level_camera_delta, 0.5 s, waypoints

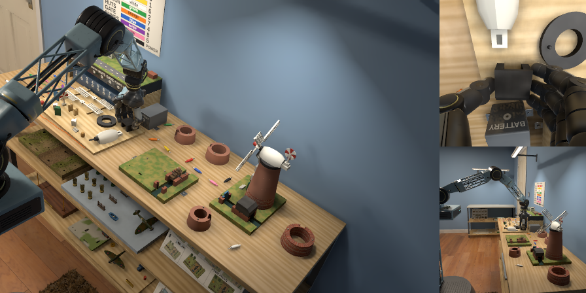R -223 1056 1548, -3 100 2, -67 -4 75, 51, tips 0 -38 176, 30 36 178, 0 36 178, -30 36 178. Base. Camera 1106, 11 58 80, 98 -18 0

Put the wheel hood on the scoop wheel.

R500471500501500500485t500513497i500492499m500493499r500493499 B500500500
